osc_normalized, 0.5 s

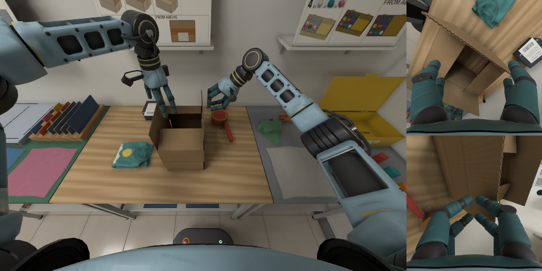R 593 -33 265, 3 61 -79, 3 79 61, 3, tips 19 -10 131, 19 10 131, -19 9 131, -19 -10 131. L 538 155 316, 0 0 -100, 80 60 0, 112, tips 19 66 131, 19 -66 131, -19 -66 131, -19 66 131. Base. Head 0 52. Camera 131 0 638, 62 0 -79, 0 -100 0

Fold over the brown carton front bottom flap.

[0.000, 0.000, 0.000, 0.000, 0.000, 0.000, 0.95, 0.000, 0.000, 0.000, 0.000, 0.000, 0.000, 0.000, 0.000, 0.000, 0.000, 0.000, 0.000, -0.001, -0.058, -0.013, 0.001, -0.002, -0.500, -1.00, 0.000, 0.000, 0.000, 0.000, 0.000, 0.000, 0.000, 0.000, 0.000, 0.000, 0.000, 0.000, 0.000, 0.000, 0.000, 0.000, 0.000]
